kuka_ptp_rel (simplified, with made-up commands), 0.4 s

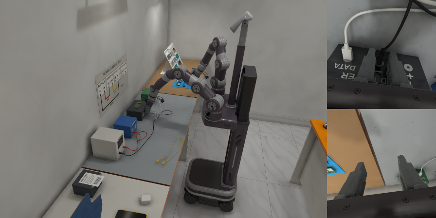R joints 49 -6 17 139 57 23 -101, 295 -349 960, 43 0 -90, 0 100 0, 60. L joints -16 52 0 84 -9 28 24, 587 56 850, 27 0 -96, 0 100 0, 25. Torso joints 649. Base. Camera 49 1699 1869, 21 -84 -50, -97 -25 2

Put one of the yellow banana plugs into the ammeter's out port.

R: PTP_REL {A1 -0.03, A2 -0.05, A3 0.00, A4 0.05, A5 0.01, A6 -0.02, A7 0.01}
L: PTP_REL {A1 0.29, A2 -5.65, A3 0.67, A4 5.20, A5 -0.56, A6 -0.13, A7 1.45}
